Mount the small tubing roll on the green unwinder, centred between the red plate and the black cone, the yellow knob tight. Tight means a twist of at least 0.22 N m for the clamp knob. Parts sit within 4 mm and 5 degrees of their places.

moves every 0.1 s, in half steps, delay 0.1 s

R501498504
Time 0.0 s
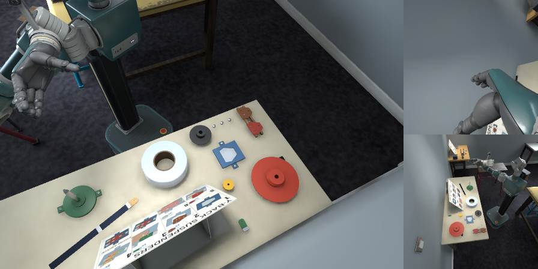C560 R429598333575489435436514424096t515488623i521606624m504606625r487607622l472604602e353650355

Rm500498500
Ri498500500m500481499r500489501l500498501
Ri496500500m500456485r500458494l502476507
Ri495500500m502444462r502436467l506446496
Rm502457456r503447447l507438468
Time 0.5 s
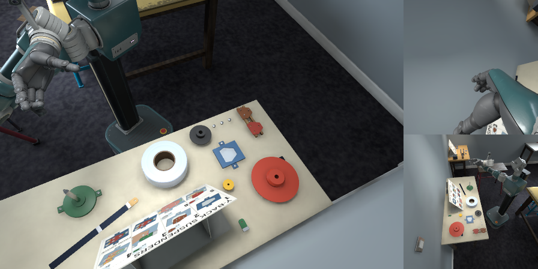C560 R429598333575489435436514424081t515488623i518606624m504563611r488565615l474579609e354650355

Ri498500500m502481467r502475452l504460454
Rm501495486
Rm500498493l501500485
Ri499499500m500500495r500500498l501500494
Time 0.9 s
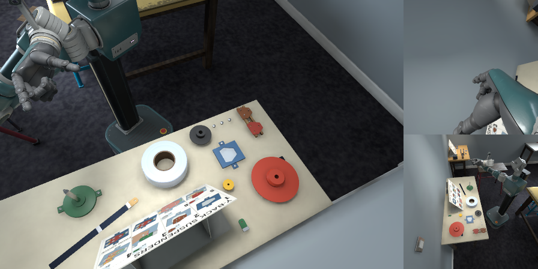C560 R429598333575489435436514424071t515488623i516605624m506544578r490540568l478539564e354650355

R508504503t500505501i499496501l501500496
R520510503499498502500
R537520502498494506500t500505501i500495501
R552528503499492508500t500504501i500494501
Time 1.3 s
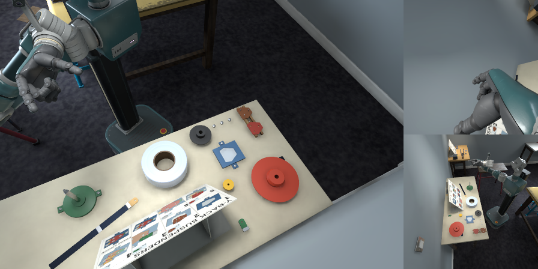C560 R432599333576489435437513424065t515492624i515602625m506544574r490540567l479539560e355650355

R567538502499490510500t500511502i500488502m500500498r500501498l500500498
R582546501500488513500t500505501i500496501m500499500r500500499l500500499
R592552498499486515500t500500499i500502500m500500501l501500500
R596554500498484516500t500496499i500506499r500500501l500500501
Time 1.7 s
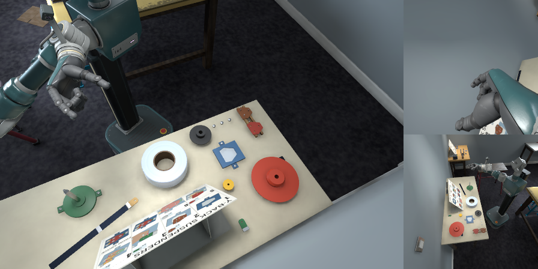C560 R446608332581495441442508419053t515500626i515593627m506543573r490540565l478539559e361652352

R596556500498482516500e536518487
R597554500498480518500e534514488
R597554502498480518500
R596556504497478520500
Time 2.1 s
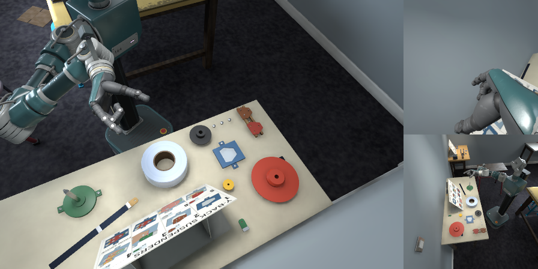C560 R467620332588505452452500412060t515496625i515598626m506544574r490540566l478539560e371656349

R597558508499478521500
R595556512499478521500
R595556518498478523500e547514493
R592558522497476522500e547512498
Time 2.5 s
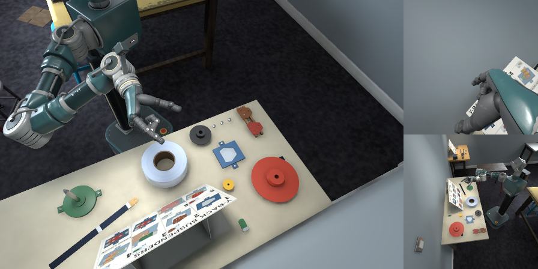C560 R487632333592518466466493406060t515496625i515598626m506544574r490540566l478539560e382660347

R591556525497476522500e547510499
R589558529498476523500e549510500
R589558535498476525500e552508501
R588562539498476525500e558514503
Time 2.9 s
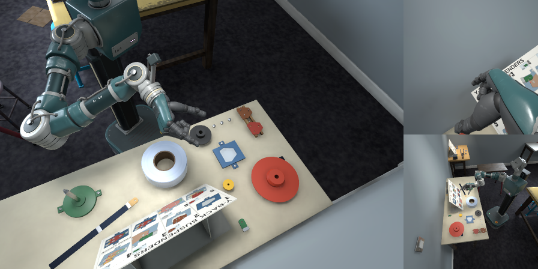C560 R506645339593533481484488402060t515496625i515598626m506544574r490540566l478539560e392661347

R587558543498476523500e559510506
R586560545498476523500e561508508
R583556548498476525500e562504511
R581560552498476525500e563504514
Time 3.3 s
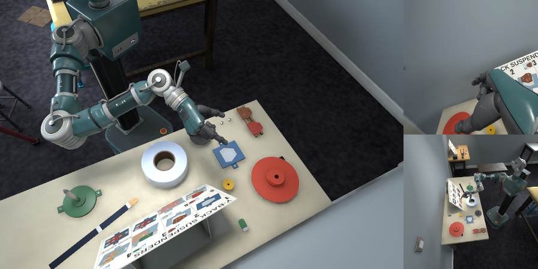C560 R524658347588548496503485401060t515496625i515598626m506544574r490540566l478539560e405663348

R580558556498476523500e564502516
R577558559497476522500e567504521
R574556562497476522500e568500524
R572558567498476523500
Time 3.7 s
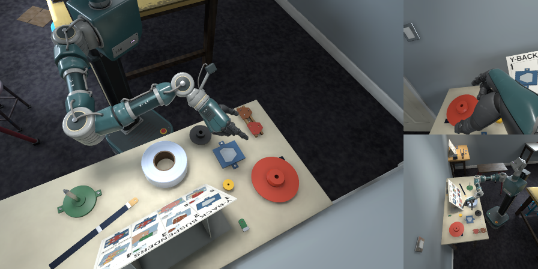C560 R540670359578562509523486404060t515496625i515598626m506544574r490540566l478539560e419664351

R569558571498478523500
R567556576497480520500
R563556579497480520500e570502542
R561556581497480520500e569498545
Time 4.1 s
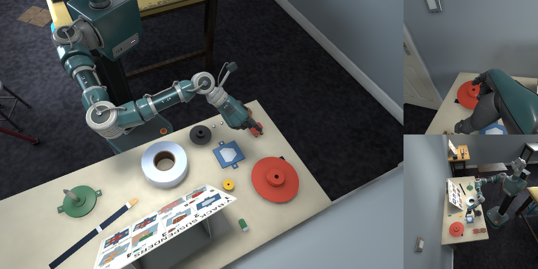C560 R554683373566573519539489409060t515496625i515598626m506544574r490540566l478539560e433665358

R558552582498480518500e568498549
R558554584498482518500
R558554584498484516500
R558556584498484516500
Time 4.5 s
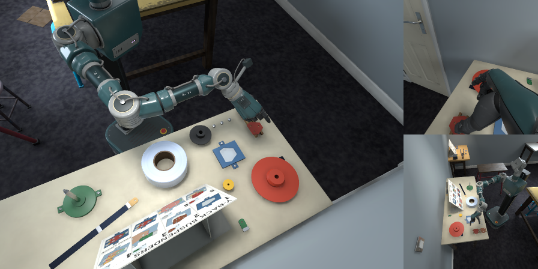C560 R565695390552581526552494415060t515496625i515598626m506544574r490540566l478539560e447665368

R553552578499486515500e560506572
R546544569498488512500e553490567
R535532552497492508500e543486558
R523524538499494504500e530496542
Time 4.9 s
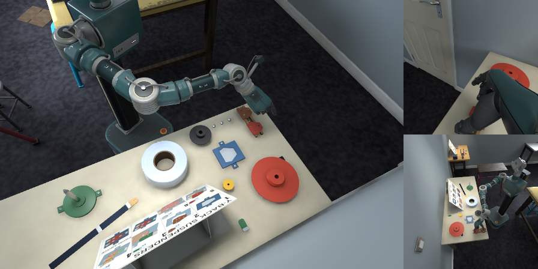C560 R576705405541586530561499421060t515496625i515598626m506544574r490540566l478539560e460666383

R512514521
R505506510
R499498502500500500500
R497498501
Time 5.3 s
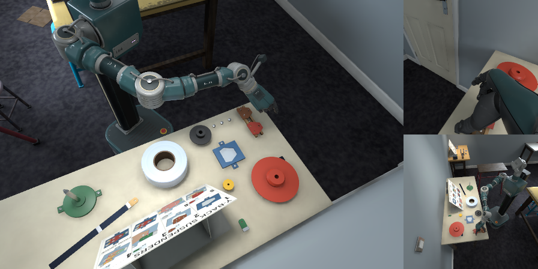C560 R578708408539587531562500422060t515496625i515598626m506544574r490540566l478539560e464665388

hold
B501503497
B503510488
B506521475
B509532461
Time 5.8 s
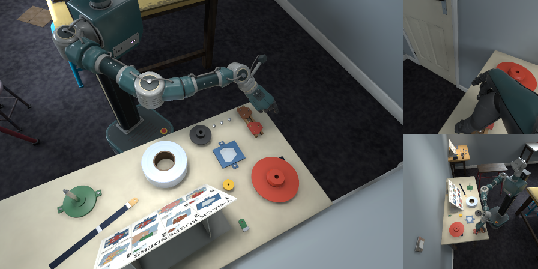C560 R578708407540587531561500421060t515496625i515598626m506544574r490540566l478539560e464665388

B512542449
B515550440
B518556432
B520561426
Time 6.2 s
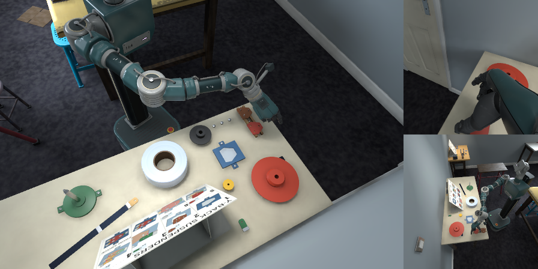C560 R582708394543587525550500414060t515496625i515598626m506544574r490540566l478539560e466665390

B522563422
B522564421
B522563422
B520561425
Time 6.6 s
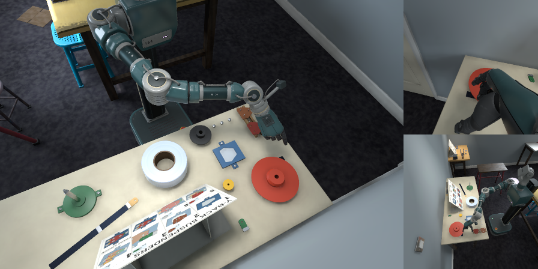C560 R585708371547587515531500405060t515496625i515598626m506544574r490540566l478539560e470665392

B518557430
B516551438
B513543448
B510534459
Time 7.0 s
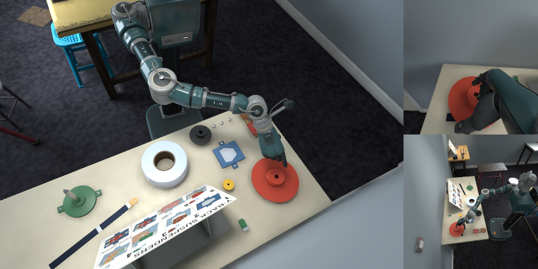C560 R582708347550587505509500400060t515496625i515598626m506544574r490540566l478539560e475665393

B507523471
B504513484
hold
hold
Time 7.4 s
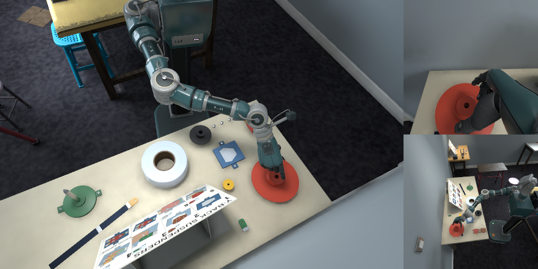C560 R580708340550587501502500400060t515496625i515598626m506544574r490540566l478539560e476665393

hold
hold
hold
hold
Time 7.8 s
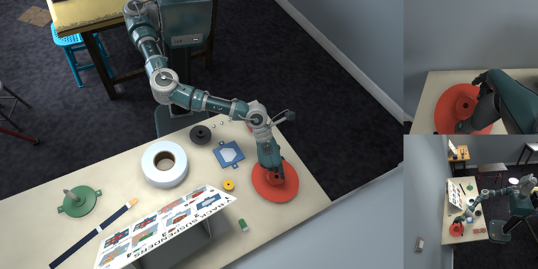C560 R579708340550587501502500400060t515496625i515598626m506544574r490540566l478539560e476665393

hold
R492512499
R486524497
R489538496500502500500
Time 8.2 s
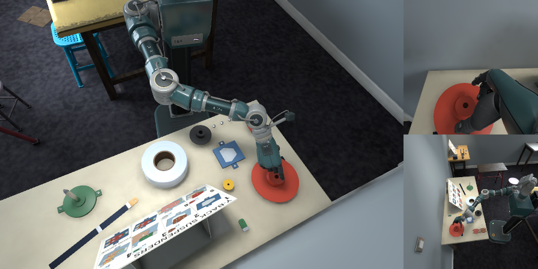C560 R579709339550587501502500400060t515496625i515598626m506544574r490540566l478539560e476665393

R500542500
R508542503
R509536503
R506520502
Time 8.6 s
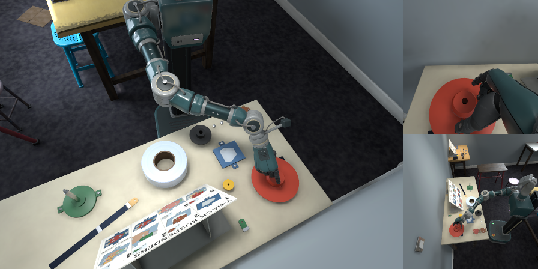C560 R579718339550587501501500400060t515496625i515598626m506544574r490540566l478539560e476670394

hold
R499500502
hold
hold
R502502501
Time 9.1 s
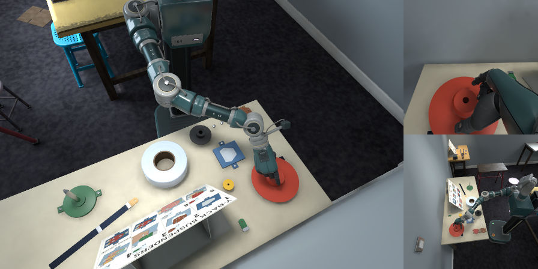C560 R579720339550587501501500400060t515496625i515598626m506544574r490540566l478539560e478672395

R503504497
R506506496
R504506495500502500500
R504508495
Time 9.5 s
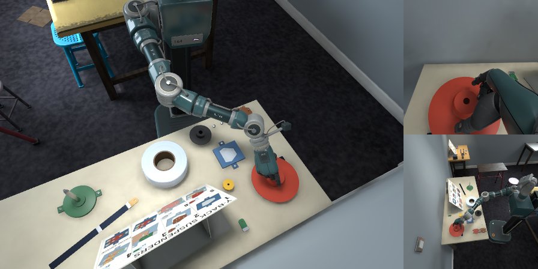C560 R580721338550587501501500400060t515496625i515598626m506544574r490540566l478539560e479672395

R504508495
R505508498
R503508497
R503508497
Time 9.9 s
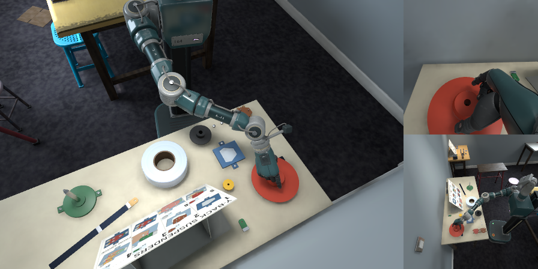C560 R581723336550587501500500400060t515496625i515598626m506544574r490540566l478539560e481673397

R501508498
R502510501
R499510502
R499510502
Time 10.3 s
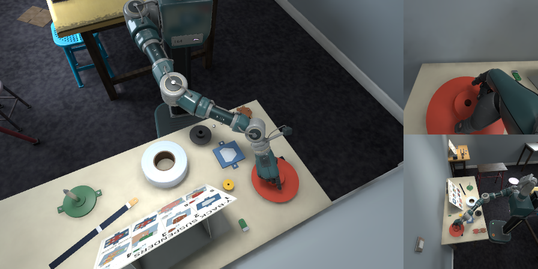C560 R582725336550587501500500400060t515496625i515598626m506544574r490540566l478539560e483674398

R499510502
R499510502
R499510504
R499510504
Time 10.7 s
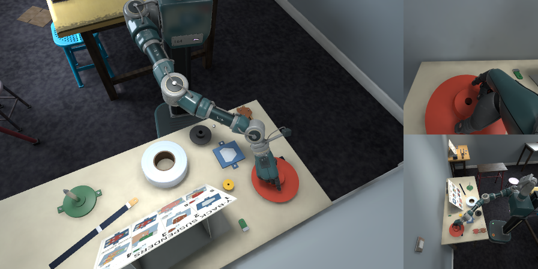C560 R582727335550587500500500400060t515496625i515598626m506544574r490540566l478539560e484675398

R499510504
R499510502
R499512502
R499512502
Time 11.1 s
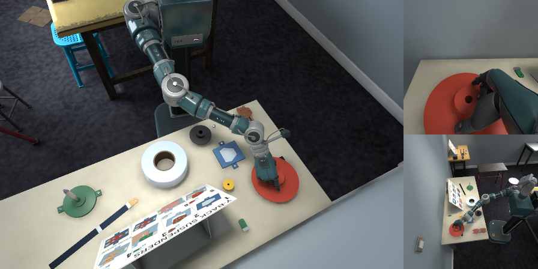C560 R581730336550587500500500400060t515496625i515598626m506544574r490540566l478539560e484676399

R499510504
R499510504
R499498502t499500500
hold
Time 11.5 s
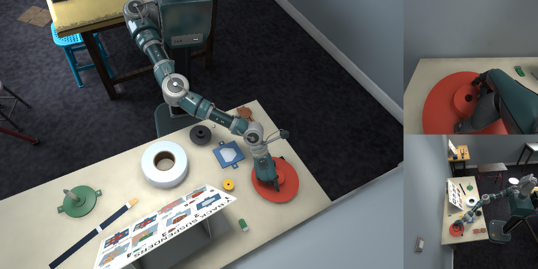C560 R581731336550587500500500400060t517496625i515598626m506544574r490540566l478539560e484677399

hold
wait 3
R499502504
R499506504501500498500
hold
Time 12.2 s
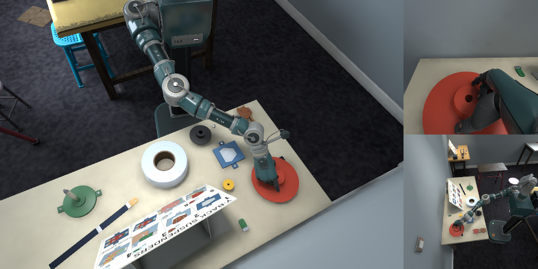C560 R581731335550587500500500400060t515496625i515598625m506544574r490540566l478539560e484677399

R501506504500500500500
Ri500499500
Rt499500499
Rt499502500i500497500
Rt499505500i500494500
Rt500507500
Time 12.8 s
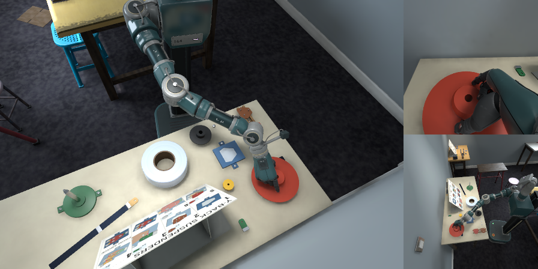C560 R581731336550586501500500400061t516495624i515599625m506544574r490540566l478539560e484678399

Ri499493500
Rt500507500i500493500
Rt499507500i499493500
Rt499508501i500492501
Ri499492501
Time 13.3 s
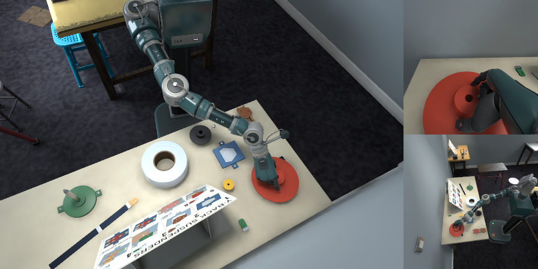C560 R582731336550586500500500400051t517502624i516592625m506544574r490540566l478539560e484678399

Rt498507500
R499506502t498505500i499499500
Rt498500500
Rt499509500i500489500m500500499r500500499l501500499
Rt500520499i501477499m500500497r500500497l501500497
Rt500530497i502468497
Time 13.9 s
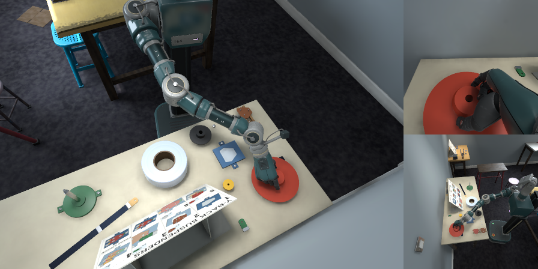C560 R582731336550586500501500400046t517506624i515590625m506544574r490540566l478539559e484678399

R499504504t500530496i502470497m500500497r500500497
R499496504t500531495i502470496m500500497r500500497l501501497
R499484504m500500497
R494462504i502469496m500500497r500500497
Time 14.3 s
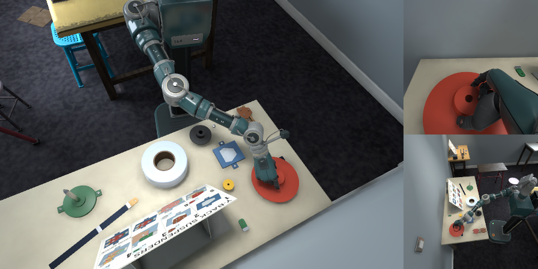C560 R582731336550586501500500400043t516508625i516588625m506544571r490540562l479539556e484677399

R485438505t503530496m500500497r500500497l500500498
R459422507500504500500
R435422511500508500500m500500497r500501497l500500498e420466461
R413426512500510500500e406464461
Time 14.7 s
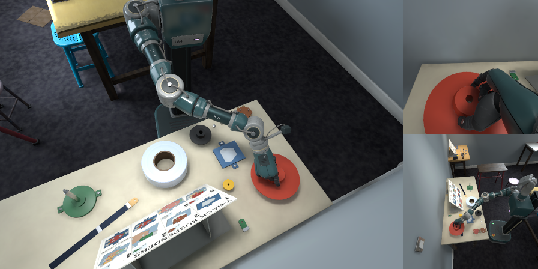C560 R579721336550587500499501400043t515507625i515588625m506544567r490540559l479540553e478674395

R402432514500510500500m500500497l500501499e399468467
R397434515502512501500e400472476
R397434515502512501500t504530496m500501498r500501499l500501499e400472484
R399434516502512501500e406472490
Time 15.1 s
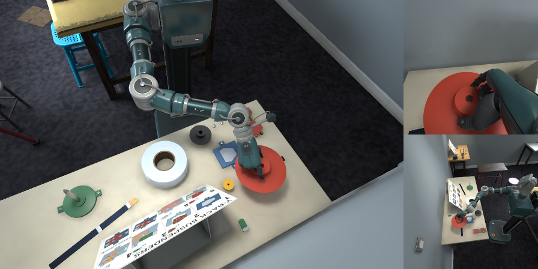C560 R560707338550586496491500400043t515507625i515588625m506544564r490541557l478541552e457667388

R399434516500512500500e413468495
R397436515500514500500i502470496r499501499l500501500e413470501
R396438512502516501500e411470507
R392444511502516501500e413476512
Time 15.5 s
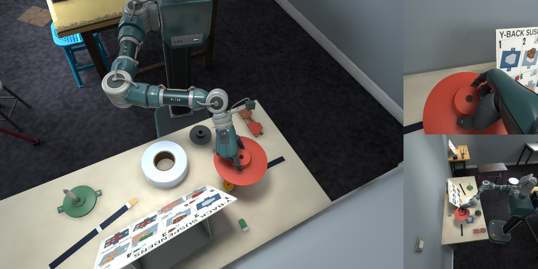C560 R539694341550586491482500402044t516507625i515587625m506545563r490542556l478541551e438661387

R391450509501516503500e414476516
R388458505499516502500e409482523
R387464503500516500500e412486527
R384472500502516501500e412490535
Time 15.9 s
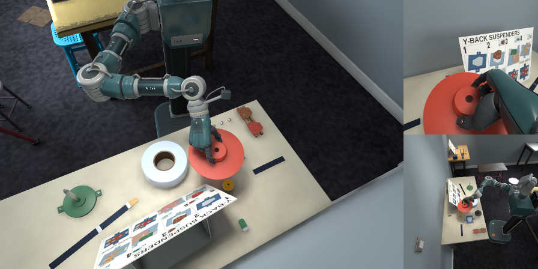C560 R517685342548586486471500404044t516507625i514587625m506545563r490542556l478542551e420657390

R383478495502516501500e412496539
R384484493500518500500e415498544
R384490493500518500500e420500548
R382494491499518502500e423502551
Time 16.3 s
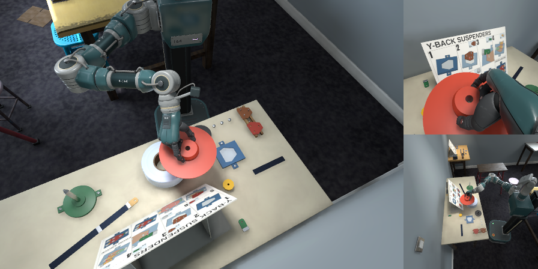C560 R492681341547586480460501408044t516507625i514587625m506545563r490542556l478542551e403655398

R383498489499516502500e428502555
R384500485500516500500e433502557
R385502483500516500500t501531495r500501500e440502557
R384504481502516501500e444502557
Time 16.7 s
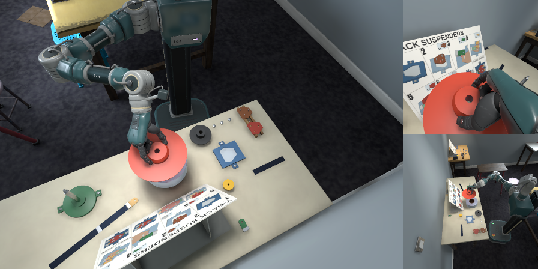C560 R468680338544586475450500414044t516507625i514587625m506545563r490542556l478542551e388656409

R386506479499516502500e451502555
R388506476499516502500e459502551
R388508474500516500500
R388510469500516500500
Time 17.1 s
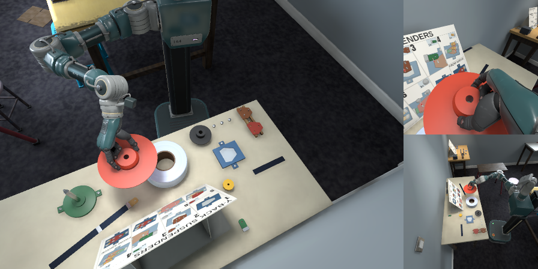C560 R444682333540587470440500420044t515507625i514587625m506545563r490543556l478542551e377656420

R389512467499516502500
R389512465499514502500
R392512464500512500500
R392512464498512499500
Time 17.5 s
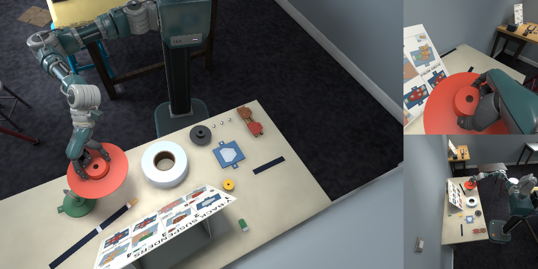C560 R421685326537587467432501427044t515508624i514587625m506545563r490543556l478542551e373657427

R394514465497512501500
R402514470499510502500e496500505
R418516475500508500500e499500502
R445516483498506499500
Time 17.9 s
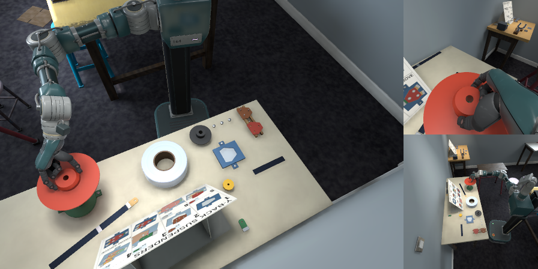C560 R399689318534587464427501432044t515508624i514588625m506545563r490543556l478542551e371658430

R471518492
R490510499
hold
hold
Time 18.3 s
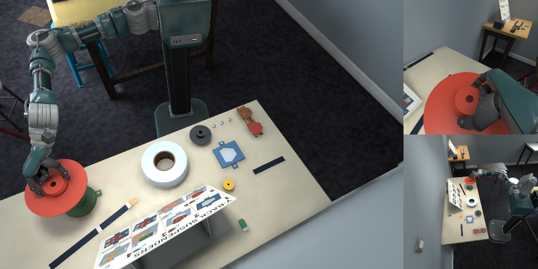C560 R391693315534586463425501434044t515508624i514588625m506545563r490543556l478542551e371658430

hold
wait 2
R504494506
hold
hold
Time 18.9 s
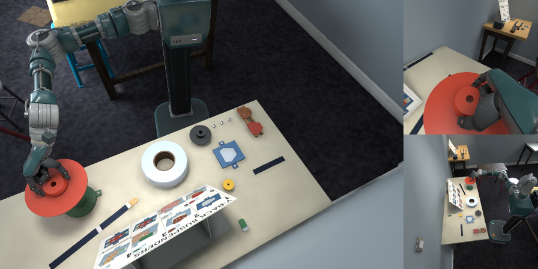C560 R391693315534586463425500434044t515508624i514588625m506545563r490543556l478542551e371658430

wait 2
R506498502
R511500500
R513502498502500501500
R511500498
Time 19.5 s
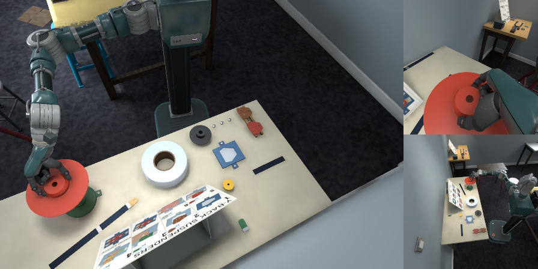C560 R392693315534586463425500434044t515508624i514588625m506545563r490543556l478542551e371658430

R511500500
R511500500499500502500
R510504501
R508506501
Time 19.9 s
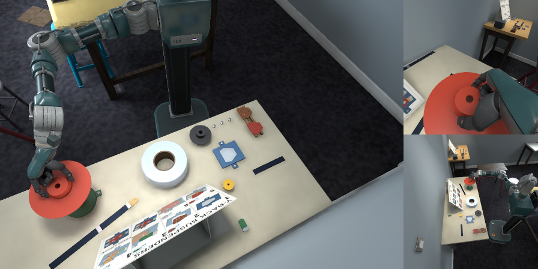C560 R394694314533587463425500434044t515508624i514588625m506545563r490543556l478542551e372659428

R504508501
R501506503
R501506504
R502506505
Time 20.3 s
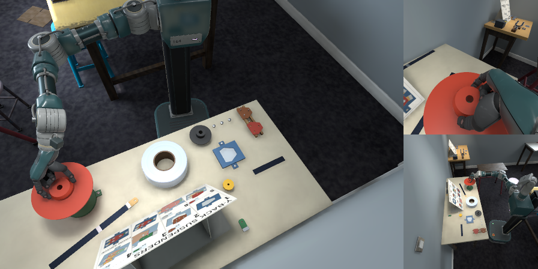C560 R394697314533587463425500434044t515508624i514588625m506545563r490543556l478542551e372659428

R503508503
R501508503
R501508503
R501508504
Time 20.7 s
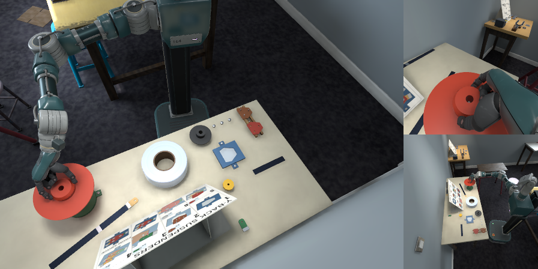C560 R395699314533587463425500434044t515508624i514588625m506545563r490543556l478542551e372660428

R502508505500500500500
R503508503
R503506503
R501508503
